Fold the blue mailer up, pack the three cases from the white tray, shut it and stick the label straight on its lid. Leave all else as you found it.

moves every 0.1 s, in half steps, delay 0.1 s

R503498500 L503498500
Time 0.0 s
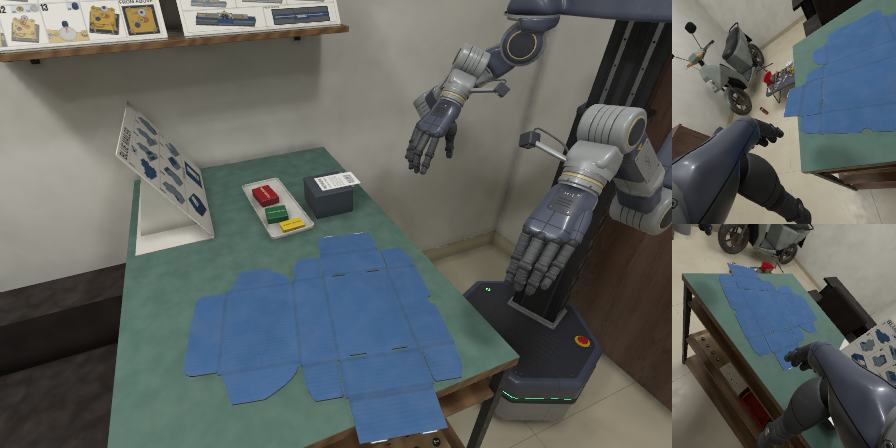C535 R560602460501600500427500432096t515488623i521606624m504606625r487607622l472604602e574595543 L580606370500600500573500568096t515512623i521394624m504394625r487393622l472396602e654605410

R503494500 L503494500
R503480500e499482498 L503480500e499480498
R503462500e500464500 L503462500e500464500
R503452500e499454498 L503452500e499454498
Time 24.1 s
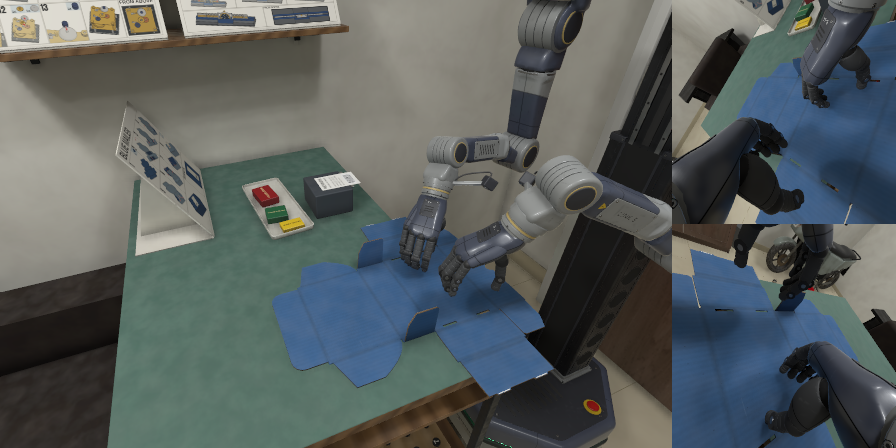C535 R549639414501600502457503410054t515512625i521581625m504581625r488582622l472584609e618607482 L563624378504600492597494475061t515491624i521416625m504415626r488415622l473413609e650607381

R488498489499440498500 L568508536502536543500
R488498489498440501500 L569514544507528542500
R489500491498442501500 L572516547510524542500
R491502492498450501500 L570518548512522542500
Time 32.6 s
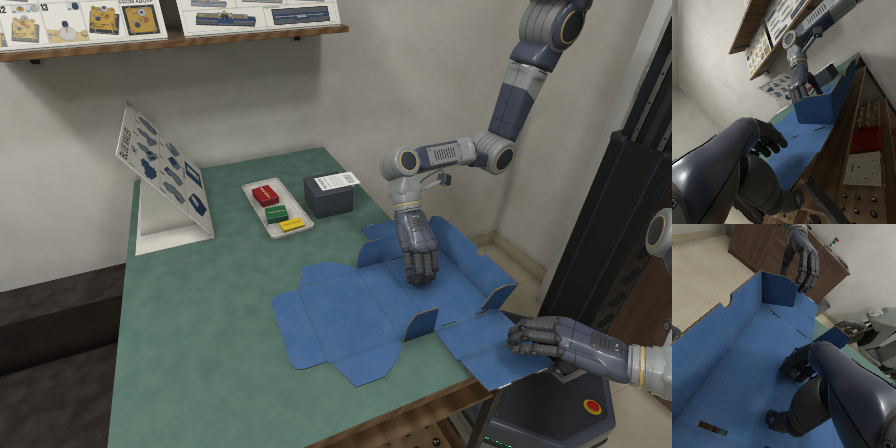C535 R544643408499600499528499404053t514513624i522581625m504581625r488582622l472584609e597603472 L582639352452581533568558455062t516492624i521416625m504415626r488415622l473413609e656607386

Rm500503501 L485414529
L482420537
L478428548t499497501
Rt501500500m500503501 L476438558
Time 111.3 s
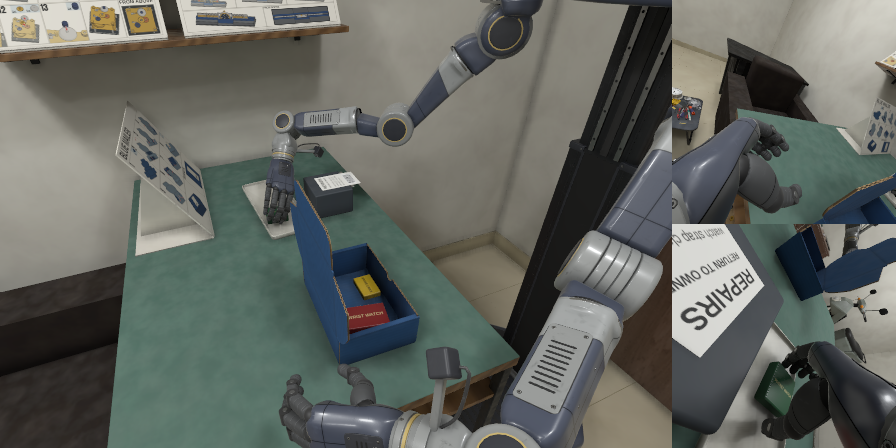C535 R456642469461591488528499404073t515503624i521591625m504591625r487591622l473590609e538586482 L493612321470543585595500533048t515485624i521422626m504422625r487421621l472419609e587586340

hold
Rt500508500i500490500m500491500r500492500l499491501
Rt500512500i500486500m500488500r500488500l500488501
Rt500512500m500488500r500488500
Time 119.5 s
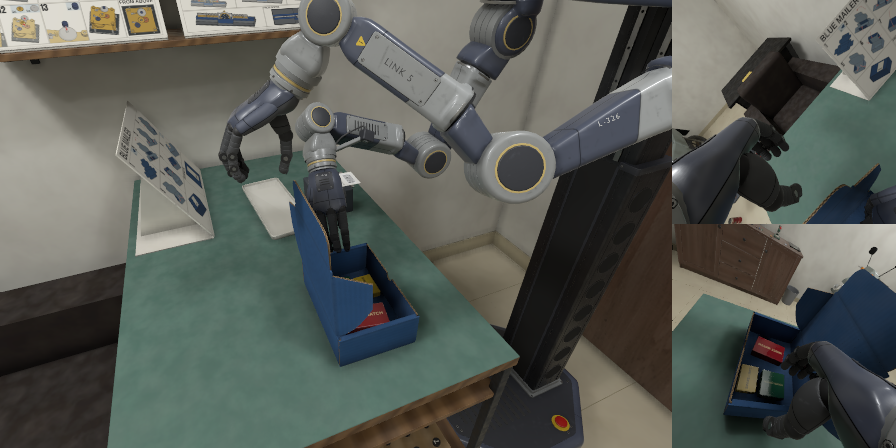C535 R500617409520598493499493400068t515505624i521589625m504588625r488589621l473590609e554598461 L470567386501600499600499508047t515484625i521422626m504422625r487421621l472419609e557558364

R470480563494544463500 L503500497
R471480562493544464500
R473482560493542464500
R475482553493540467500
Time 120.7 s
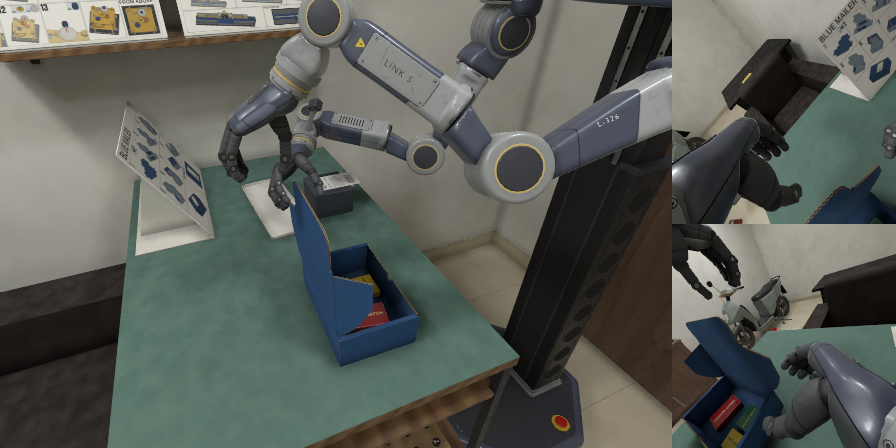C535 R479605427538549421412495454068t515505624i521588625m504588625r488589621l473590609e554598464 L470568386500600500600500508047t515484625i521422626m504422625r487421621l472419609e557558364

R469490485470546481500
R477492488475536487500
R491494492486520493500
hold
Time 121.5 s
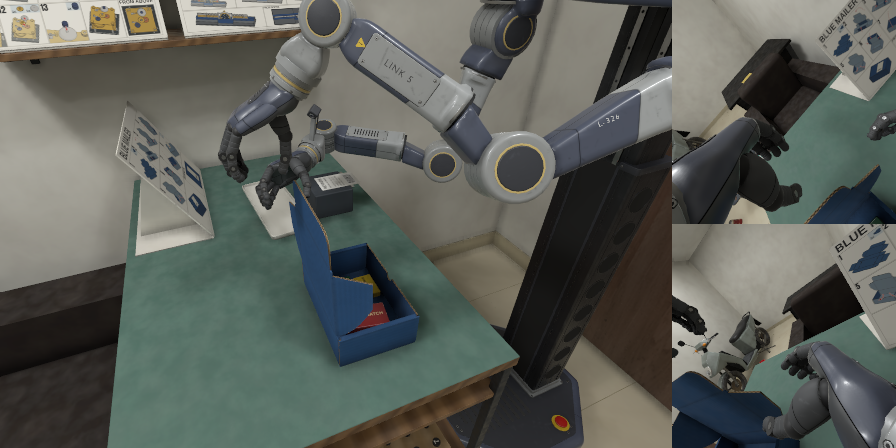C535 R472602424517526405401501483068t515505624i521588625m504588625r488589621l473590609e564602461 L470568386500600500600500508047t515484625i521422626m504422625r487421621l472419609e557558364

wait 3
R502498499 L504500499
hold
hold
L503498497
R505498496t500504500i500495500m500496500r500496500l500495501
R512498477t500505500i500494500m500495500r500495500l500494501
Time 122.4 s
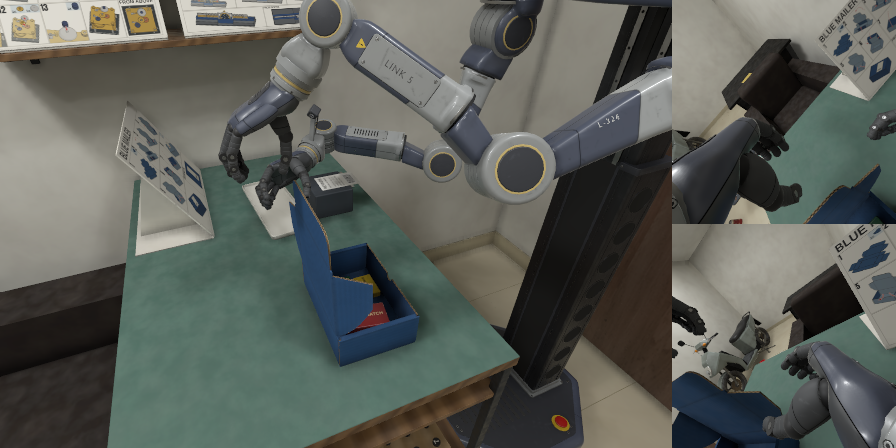C535 R472602424517526405401501483068t515505624i521588625m504588625r488589621l473590609e564602461 L470568386500600500600500508047t515484625i521422626m504422625r487421621l472419609e557559364

R521498453i500494500r500495500l500494500
R524498442t500505500i500495500m500495500r500495500l500496500
R524498442t500504500i500495500m500495500r500495500l499497500
R523498444t500504500i500495500m500495500r500495500l499496500
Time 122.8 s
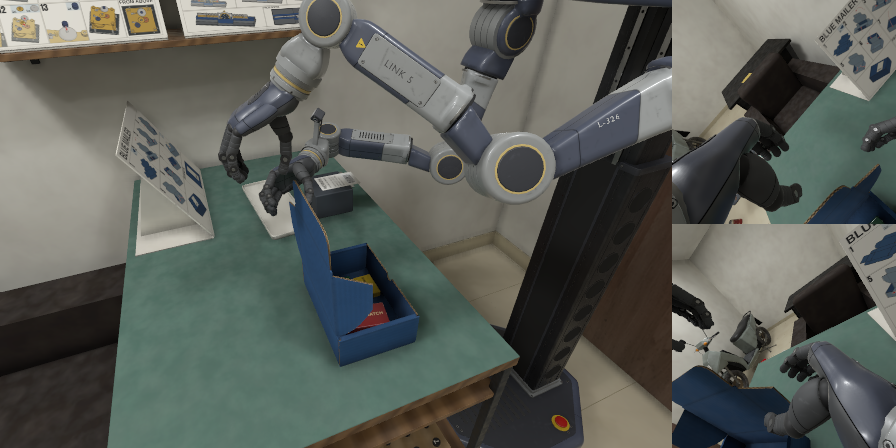C535 R475602416517526405401501483057t515510624i521582625m504583625r488584621l473583609e568604461 L470568386500600500600500508047t515484625i521422626m504422625r487421621l472419609e557559364

R521498445t500504500i500495500m500495500r500495500l500496500
R519498452t500504500i500495500m500495500r500495500l500496500
R516498460t500504500i500495500m500495500r500495500l500496500
R510500478500502500500t500504500i500496500m500495500r500495500l500496500
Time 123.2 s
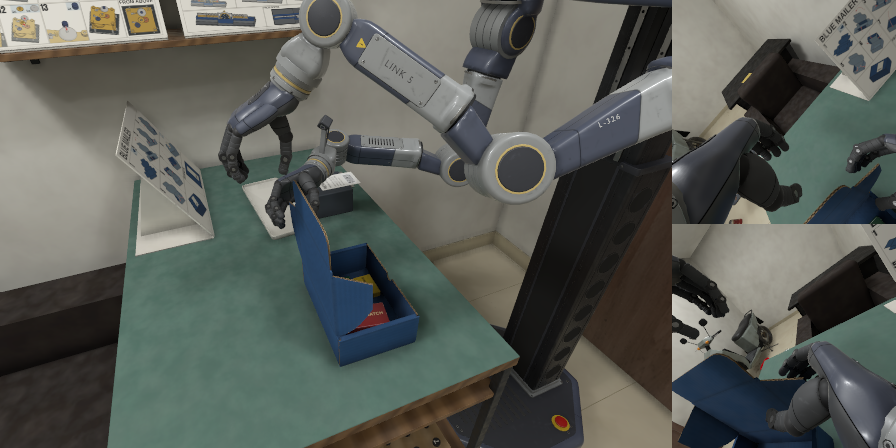C535 R478602405517526405402501483047t515515624i521576625m504577625r488578621l473579609e573605460 L470568386500600500600500508047t515484625i521422626m504422625r487421621l472419609e557559364

R506498492t500504500i500496500m500495500r500495500l500496500
Rt500504500i500496500m500495500r500495500l500496500
Rt500504500i500496500m500495500r500495500l500496500
Rt500505500i500496500m500495500r500496500l500495500
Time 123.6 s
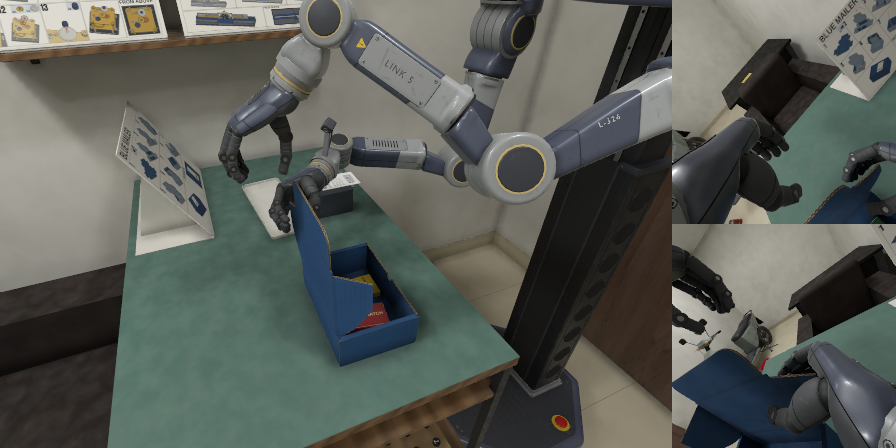C535 R480602401516526405401501484036t515520624i521570625m504570625r488571621l473574609e574605460 L470568386500600500600500508047t515484625i521422626m504422625r487421621l472419609e557559364

Rt500505500i500496500m500495500r500496500l500495500
Rt500505500i500496500m500495500r500496500l500495500
Rt500505500i500496500m500495500r500496500l500495500
Rt500505500i500496500m500494500r500496500l500495500
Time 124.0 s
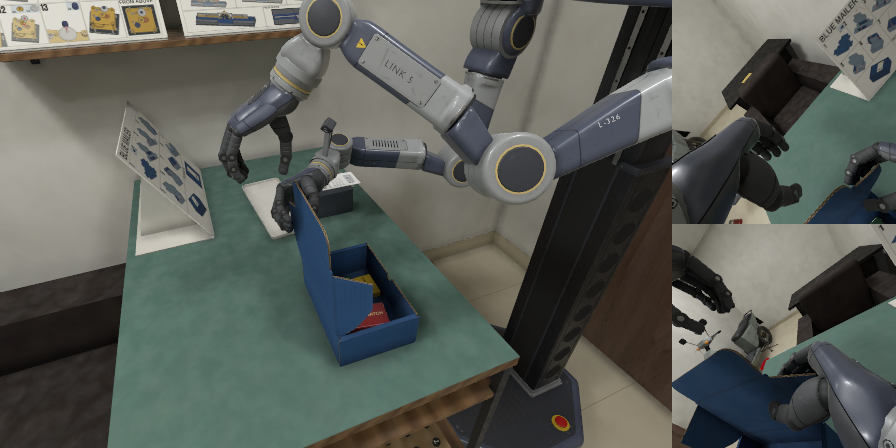C535 R480602401516526405401501484025t515525624i521566625m504564626r488566621l473568609e574605460 L470568386500600500600500508047t515484625i521422626m504422625r487421621l472419609e557559364

Rt500505500i500496500m500494500r500496500l500494500 L503502500
Rt500505500i500495500m500494500r500496500l500494500 L504522505
Rt500505500i500495500m500494500r500496500l500494500 L505544509
Rt500505500i500495500m500494500r500496500l500494500 L506554510
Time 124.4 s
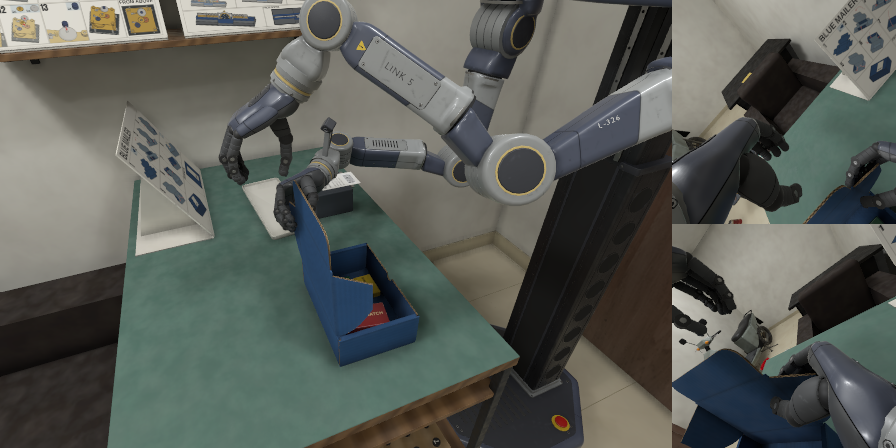C535 R480602401516526405401501484013t515531624i521561625m504557626r488561621l472561609e574605460 L470570386500600500600500508047t515484625i521422626m504422625r487421621l472419609e558560364

Rt500505500i500495500m500495500r500496500l500494500 L509550511
Rt500505500i500495500r500495500 L525532513e516528494
Rt500501500i500495500r500495500l500499500 L543514516
Rt500508497i500497498m501496498r500492500l501498499 L553506515500498503500
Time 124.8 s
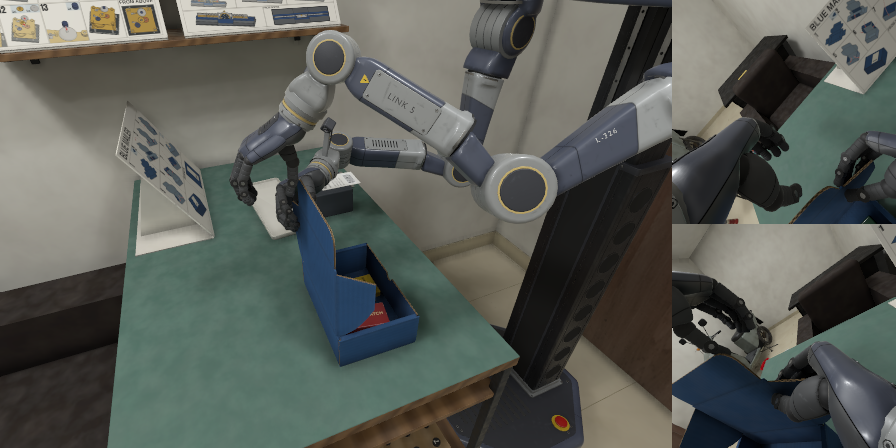C535 R480602401516526405401501484003t515535625i521555626m504552626r488556621l472555610e574605460 L472580389500600500600500508047t515484625i521422626m504422625r487421621l472419609e561567364

Rt503525490i499489495m501492496r500493500l501497499 L556508513500496503500
Rt505540479i499483491m501489494 L555518508500494503500
Rt507545475i499483491m501489494r501492496 L551528507500492506500t501504500
Rm501489494r502491495l501497499 L544542505498490507500t501508500
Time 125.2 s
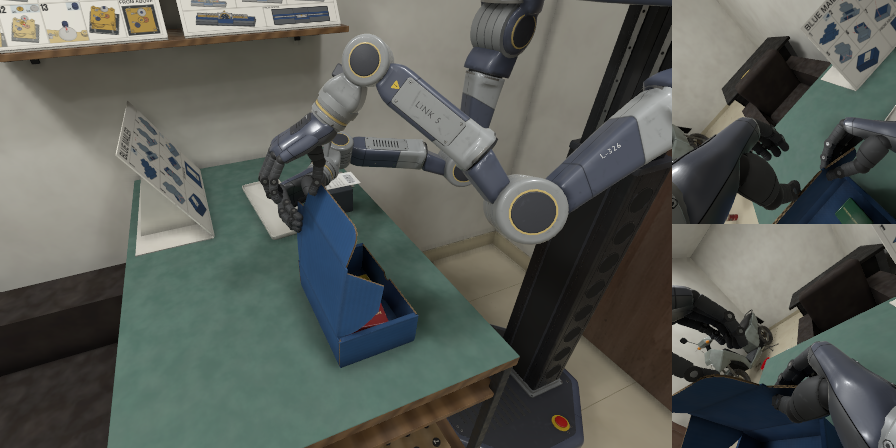C535 R481602401517527405401501483000t514534625i520546622m504549625r487552623l472554610e574605460 L483582392497600500599503510042t515479624i521422626m504422625r487421621l472419609e567576363

Ri500487493r502490495l502496499 L535552501498490504500t500511501
Rt509544475 L523560496498492504500t500513501
Rm500488493r501491495 L508564491497492505500t498514501
Ri499488493 L494558484498490507500t497514501
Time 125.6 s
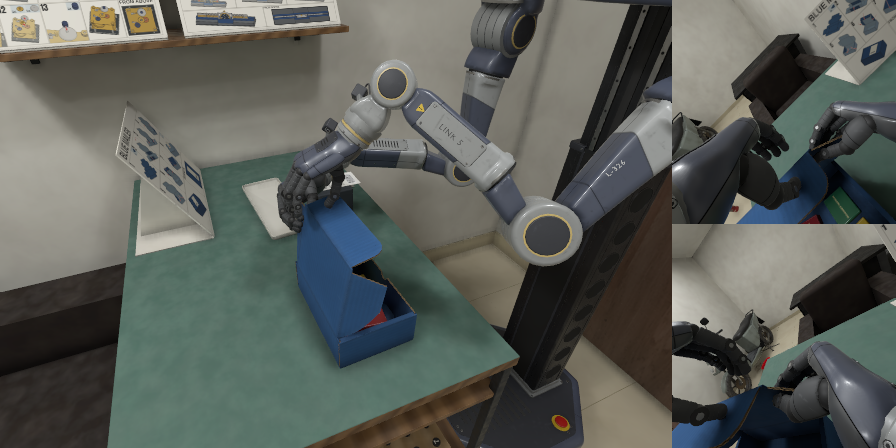C535 R481602401517527405402500483000t513535624i521546622m505549625r488552623l472554610e574605460 L490590392492600499598508517041t518478624i521422626m504422625r487421621l472419609e575585362

L484548482498490507500t498509500
Ri498485492l501497499 L483534483497494505500
L484522487498496504500t498500500
Ri499483491m498487492 L489512491t499496500
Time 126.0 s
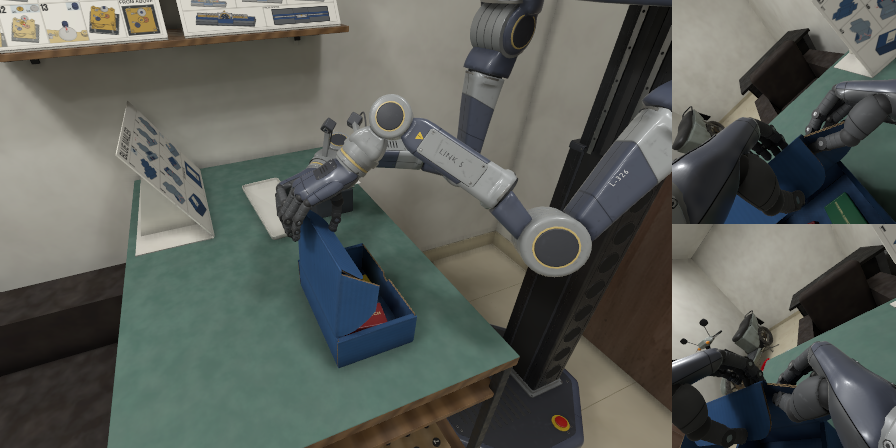C535 R480602401516526405401500483000t515537624i520548623m507550625r487551622l473552609e574605460 L487600389488599497597512523057t515493624i521422626m504422625r487421621l472419609e579589362

Lt499494501
Lt499493500
Lt499492500
Lt500492500
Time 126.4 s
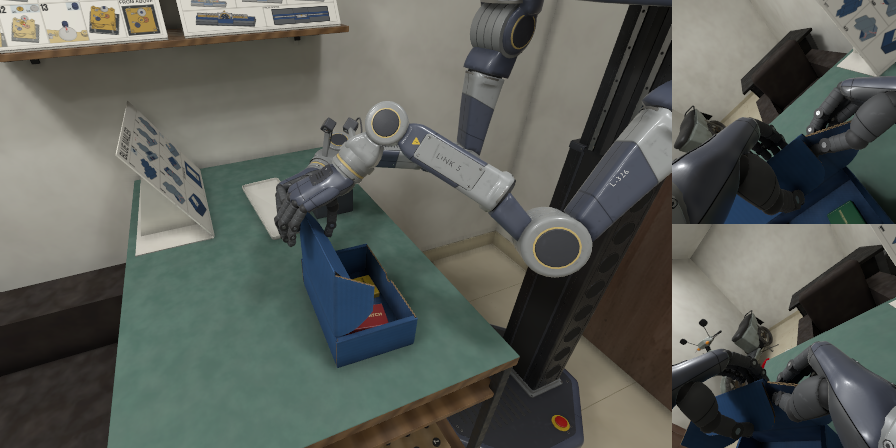C535 R480602401516526405401500483000t515537624i521549624m505549625r487550621l473551609e574605460 L485602388487599497596513524055t515491625i521422626m504422625r487421621l472419609e580589362

Lt500492500
Rt507541476i498482489r501494497 L502500499t500492500
Lt500492500
hold
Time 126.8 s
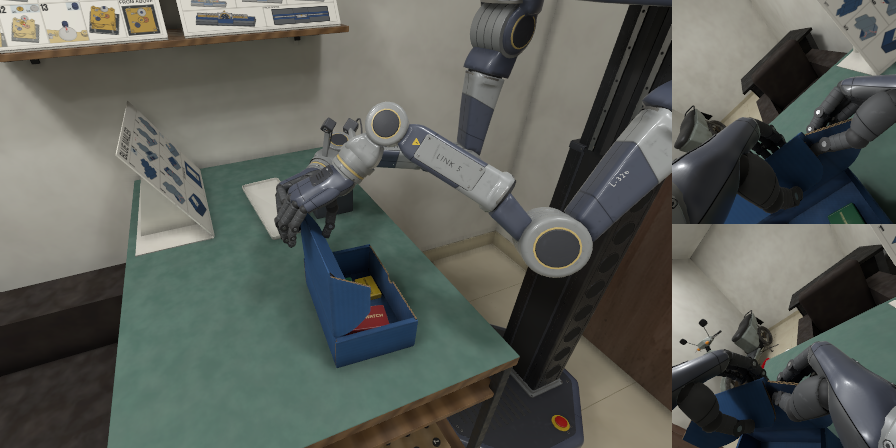C535 R480602401516526405401501484000t515537624i521549624m505549625r488550621l473550609e574605460 L485602388487599497596513524050t514487625i521422626m504422625r487421621l472419609e580589362

Lt500493499
hold
hold
Rt506540477i499480489
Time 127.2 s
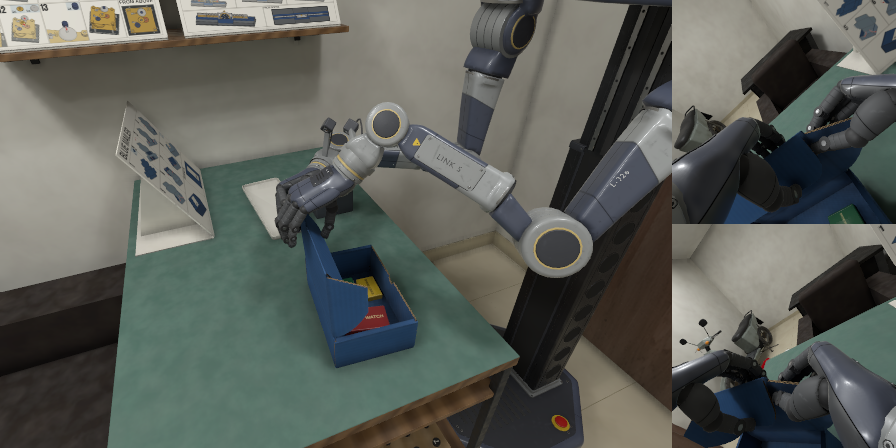C535 R480602401516526405401501484000t515538624i520549623m505549625r487549621l473550609e574605460 L485602388487599497596513524048t514484624i521422626m504422625r487421621l472419609e580589362

Rt506539479i499481490r501495498 Lt501495500
Rt502520492i500491496m500494497r501498499 L511484501
Rt500499500i500500499m500500501r500501500 L526460506498504501500
Rt500498500i500502500m500502500r500502500l500502500 L529442507498506501500
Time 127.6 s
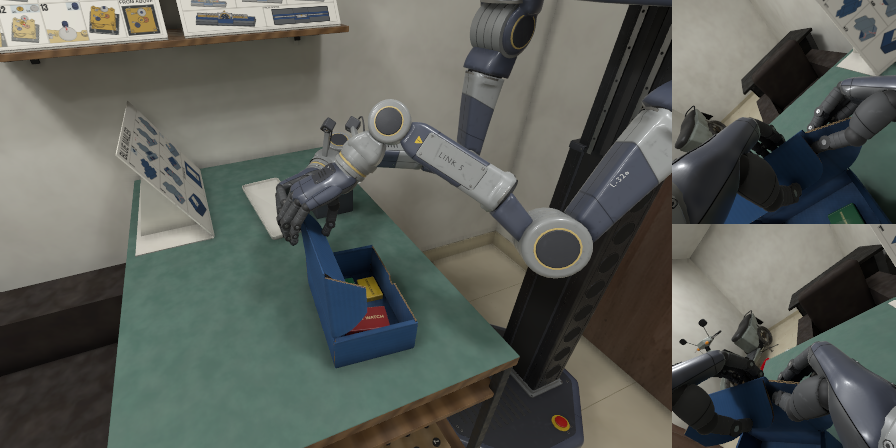C535 R480602401516526405401501484000t515538624i521550624m505549625r487549621l473550609e574605460 L486601388487599497596513524047t515483624i521422626m504422625r487421621l472419609e580589362

Rt500498500i500503500m500503500r500503500l500503500 L521434503e478480493
Rt500498499i500504500m500504499r500504500l500505500 L527430501502502499500t501499500e474476491
Rt500493500i500510501m500512500r500508499l499511500 L547428499502502493500t500502500
Rt500483499i500519501m500519500r500518500l499518501 L575446499502502493500t500504500
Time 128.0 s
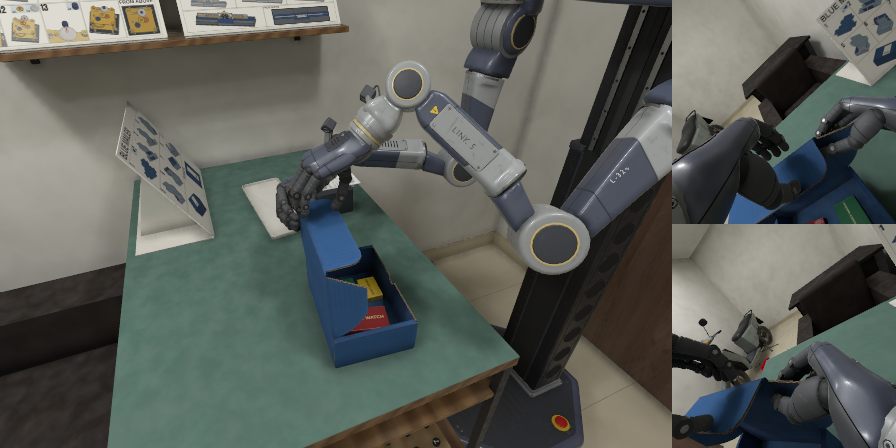C535 R480602401516526405401501483004t515534624i521553623m505553625r488553621l473554609e574605460 L493586389488599497597513521043t515480624i521422626m504422625r487421621l472419609e577586361

Rt500480500i500523502m500522500r500521501l499523501 L601476501502504496500t500504500
R497498521501498502500t500487500m499516500r500516501 L609504499500506497500t500503500
R488502550504498502500m499509500r500511500l500511500 L602522497499506496500
R480504569506498500500 L571548484500506494500
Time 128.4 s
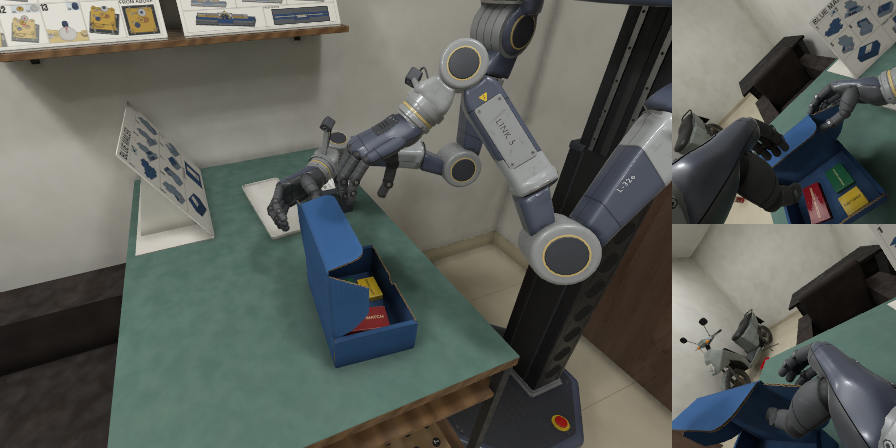C535 R479602404517527405402500483046t515515624i521577625m505576625r487574622l472577610e573605460 L514582389490599498598510518047t515484624i521422626m504422625r487421621l472419609e582590360

R479506574506496500500 L532578467500506494500
R472510563506494500500 L508598457500504494500
R467516544508492501500 L496604456500504494500
R457522521511490504500 L486606459500504494500
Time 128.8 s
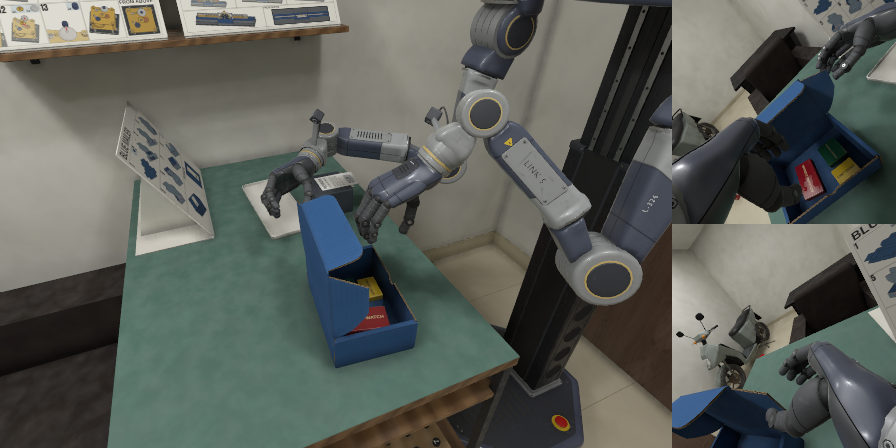C535 R473605419520531407402501479048t515515624i521578625m504578625r487579621l472580610e566603461 L520600382494600499599506514047t515484624i521422626m504422625r487421621l472419609e600600360

R446530496515488505500 L478606469500504494500
R452530475514488504500 L472604477502504493500
R467524465511492504500 L467600483502504493500
R489514462507496502500 L474586491500504494500
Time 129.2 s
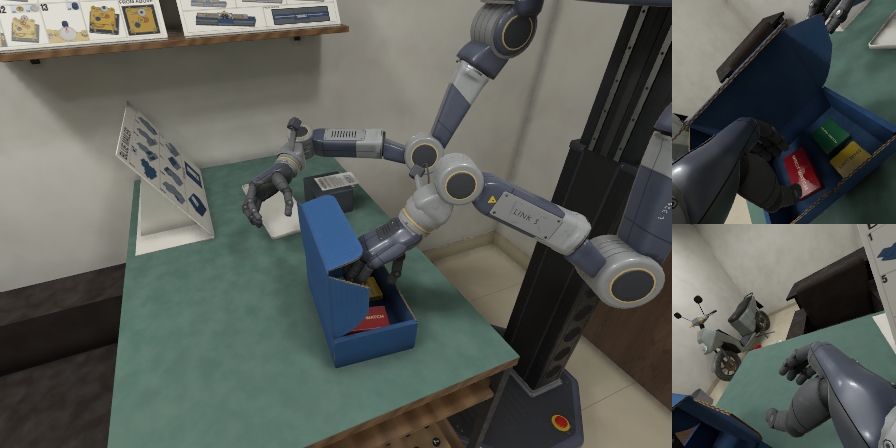C535 R463611417527540413404501471048t515515624i521578625m504578625r487579621l472580610e552597460 L515623376500600500599500511048t515484624i521422626m504422625r487421621l472419609e610604362

R504504465 L485570495
R521498479 L495554497
R537498500501500502500 L500542500
R547500512 L501524502
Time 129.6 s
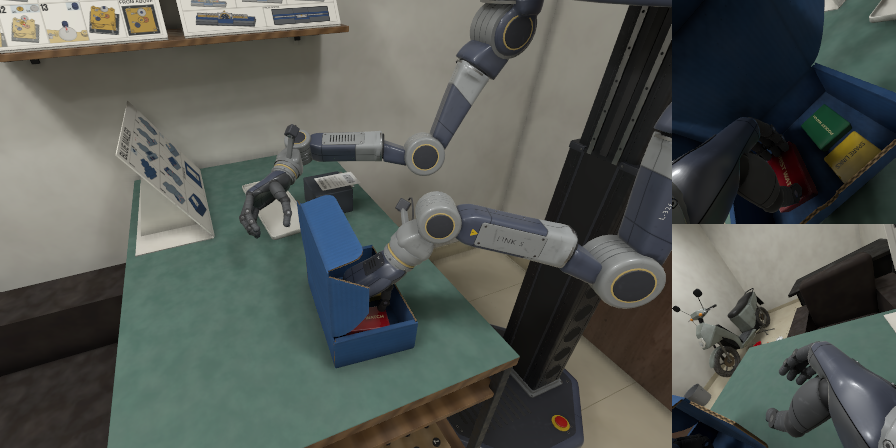C535 R465613411528543414405501470048t515515624i521578625m504578625r487579621l472580610e551596459 L511637374501600500600499509046t515484624i521423625m504423625r487421621l472419609e611604362

R551502514 L506522500i500497500
R552504505 Lm500498500
R553506497
R549506484 L506522500i500496501
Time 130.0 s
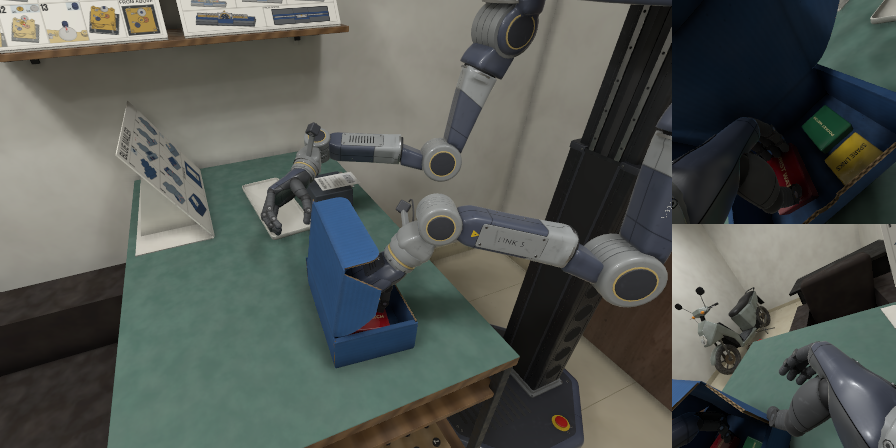C535 R476613414527543414405500470045t515518624i521578625m504578625r487579621l472580610e562601460 L511638374500600500600500509046t515485624i521424625m504423625r487421621l472419609e611604362

R545502469t500496501 Lm500497501
R532496454 Li501495501
R516492444t501495501 Li501494501
R502490443t502496500 Lt500500501m501497501
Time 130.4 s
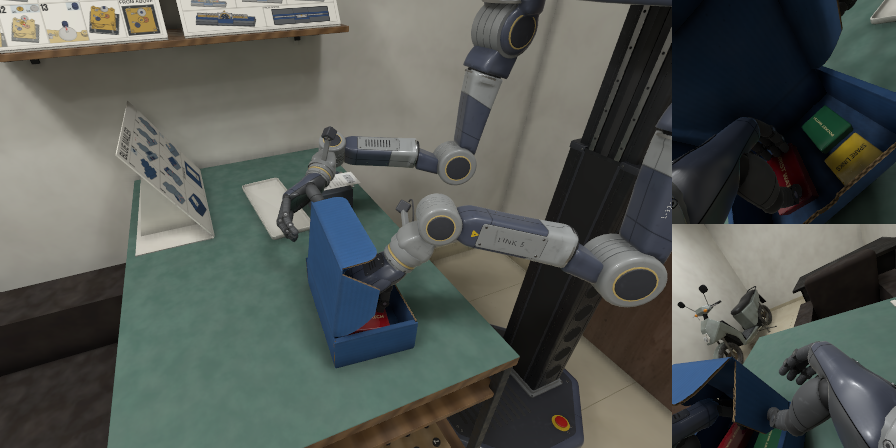C535 R484613407528543414405500469047t513516624i521578625m504578625r487579621l472580610e571604461 L511637374500600500600500509047t515485624i521424625m504422625r487421621l472419609e611604362

R494490447 Li501494501
R488494452t503499500 Li501493501
R486496459t504500500 Lm500497501
R492498488t504501501 Li500493501
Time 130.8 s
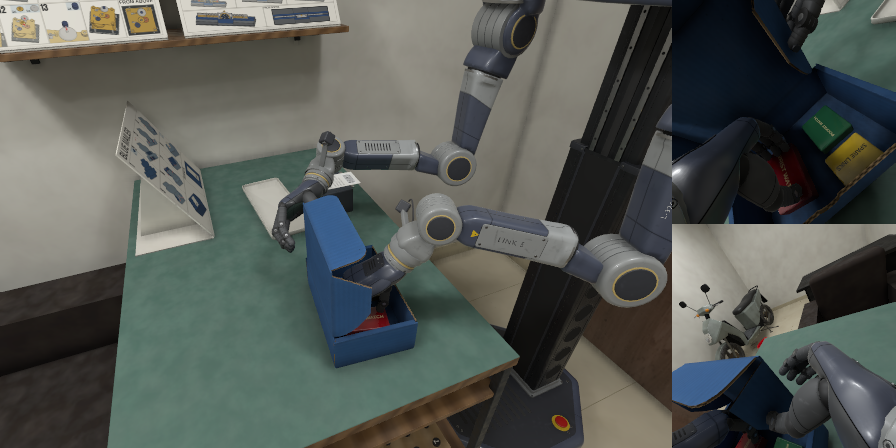C535 R483612397528543414405501469051t513512624i521578625m504578625r487579621l472580610e569603459 L511637374500600500600500510047t515484625i521423625m505421625r487421621l472419609e611604362

R506502532t503502500
R510504549t502503500 Li500493501m499498501
R510502539t501504500 L506524500499500496500
R507500520 L506524500
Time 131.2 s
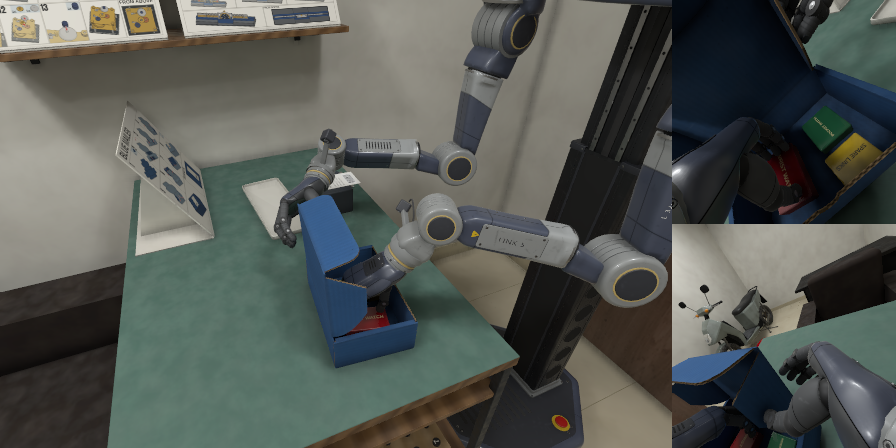C535 R484612402528543414405500469049t517513625i521578625m504578625r487579621l472580610e570604460 L511637374500600500600500509048t515484625i521422626m504421625r487421621l472419609e611604362

R501500507t500502500 Lt500501500i500494500
Lm500499501
Rt499501500
hold
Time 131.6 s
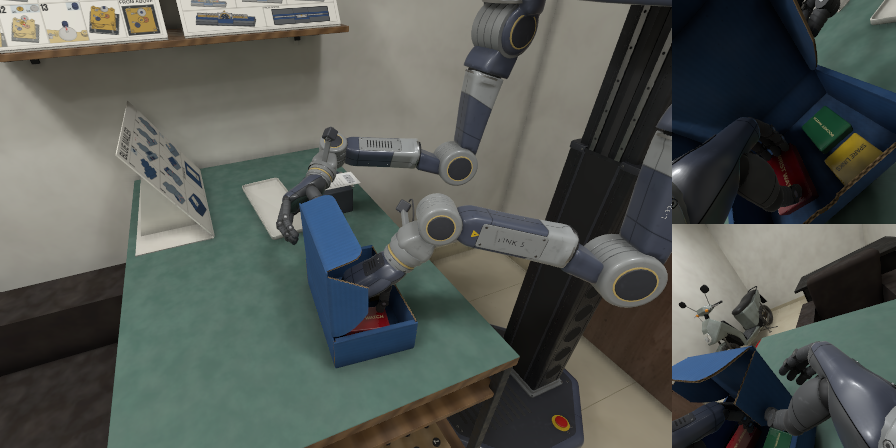C535 R484612404528543414405500469047t517515625i521578625m504578625r487579621l472580610e571604461 L511637375500600500600500509048t515485625i521422626m504421625r487421621l472419609e611604362

hold
Rt499501500
R497502497
Lt501500500i500496500
hold
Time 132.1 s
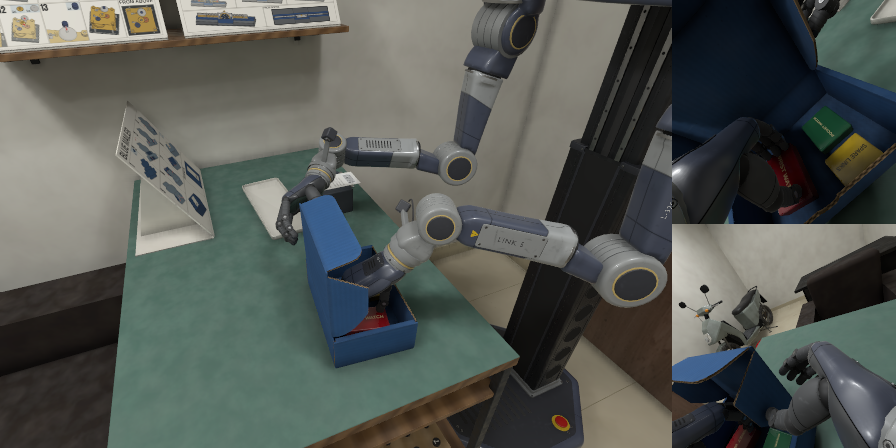C535 R484612404528543414405500469047t515516625i521578625m504578625r487579621l472580610e570604461 L511637374500600500600500509050t515485625i521420626m504421625r487421621l472419609e611604362

R500500500t500500499 Li500497500m499499501
hold
R498500504 L508514501i500498500
R490496519 L515476503
